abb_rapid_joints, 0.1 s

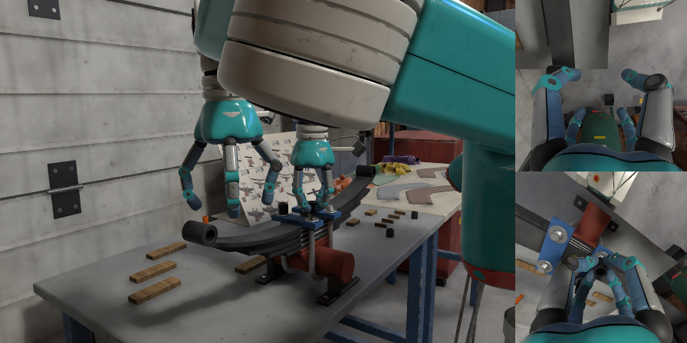R joints 95 9 -68 79 -89 94 -165, 390 90 184, -1 1 -100, 30 95 1, 14, tips 0 -14 123, 14 0 123, 0 14 123, -15 0 123. L joints 71 89 -49 118 -73 99 -93, 376 367 259, -1 -1 -100, -78 -63 1, 77, tips 0 45 123, 45 0 123, 0 -45 123, -45 0 123. Torso joints 428. Base. Camera 77 765 381, 53 -83 -17, -84 -54 -3
T_ROB_R: MoveAbsJ [95.4,9.3,-67.9,78.6,-89.4,94.1,-164.6], vmax, fine, tool0;
T_ROB_R: g_MoveTo 14.4;
T_ROB_R: Set_thumb [0.0,-14.3,122.9];
T_ROB_R: Set_index [14.0,0.0,122.9];
T_ROB_R: Set_middle [0.0,13.5,123.1];
T_ROB_R: Set_ring [-15.3,0.0,123.0];
T_ROB_L: MoveAbsJ [70.7,88.8,-49.1,117.7,-73.3,99.0,-92.9], vmax, fine, tool0;
T_ROB_L: g_MoveTo 76.7;
T_ROB_L: Set_thumb [0.0,45.0,122.8];
T_ROB_L: Set_index [44.7,0.0,123.2];
T_ROB_L: Set_middle [0.0,-45.2,123.2];
T_ROB_L: Set_ring [-45.3,0.0,123.2];
Set_torso [428.3];
Set_base [0.0,0.0,0.0];

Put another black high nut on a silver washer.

T_ROB_R: MoveAbsJ [95.3,9.0,-68.1,78.1,-89.5,94.0,-164.8], vmax, fine, tool0;
T_ROB_R: g_MoveTo 0.2;
T_ROB_R: Set_thumb [0.0,-4.4,117.9];
T_ROB_R: Set_index [1.0,-1.5,115.9];
T_ROB_R: Set_middle [0.0,1.2,116.6];
T_ROB_R: Set_ring [-3.2,-2.0,117.0];
T_ROB_L: g_MoveTo 76.5;
T_ROB_L: Set_thumb [0.0,45.4,122.8];
T_ROB_L: Set_index [44.5,0.0,123.2];
T_ROB_L: Set_middle [0.0,-45.0,123.2];
T_ROB_L: Set_ring [-45.0,0.0,123.2];
